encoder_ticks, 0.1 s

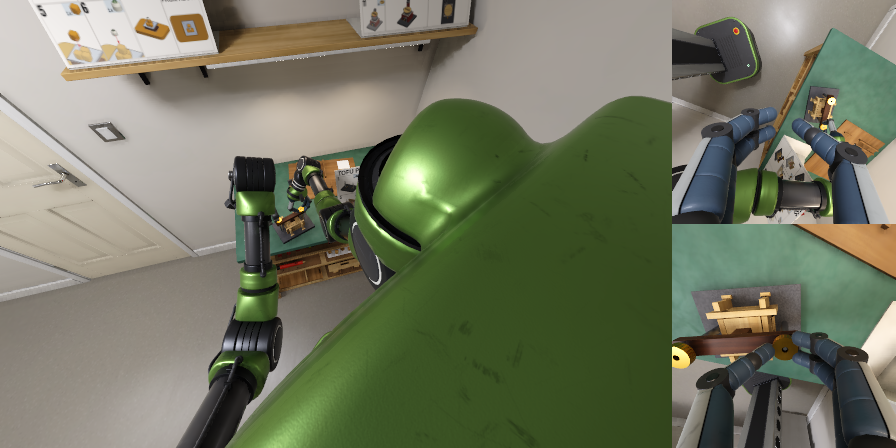R joints 33 32 50 38 -94 74, 580 -466 960, 0 0 -100, -31 -95 0, 17, tips 0 -18 144, 12 17 146, -12 16 145. L joints -54 38 93 -21 -96 -154, 467 -248 1258, -1 0 -100, 94 -33 -1, 16, tips 0 17 146, 12 -16 146, -12 -16 147. Torso joints 822. Base. Head -54 57. Camera 76 -59 1814, 32 -43 -84, -81 -59 0
2424,2415,2621,2483,983,2887,17,0,-18,144,12,17,146,-12,16,145,1430,2478,3101,1803,960,299,16,0,17,146,12,-16,146,-12,-16,147,822,0,0,2048,1438,2702

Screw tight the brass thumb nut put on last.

2428,2391,2662,2497,1030,2975,3,0,5,133,12,-2,139,-12,0,139,1429,2478,3100,1803,960,299,17,0,17,146,12,-16,146,-12,-16,147,822,0,0,2048,1438,2702
